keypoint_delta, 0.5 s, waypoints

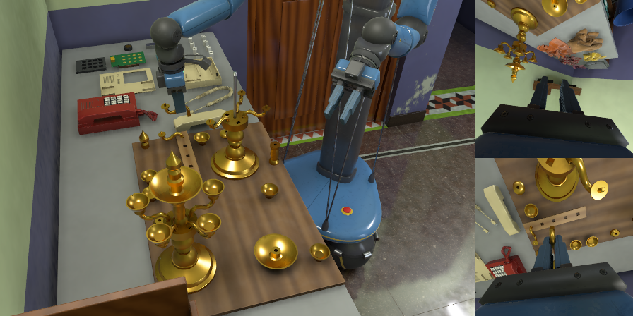R -157 736 1049, 8 100 2, 18 0 -98, 10. L 219 590 811, -48 50 -72, 83 0 -56, 26. Base. Camera 955, 0 66 75, 100 0 0

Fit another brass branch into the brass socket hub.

R599468516498501485472501507 L501500500 B500500500
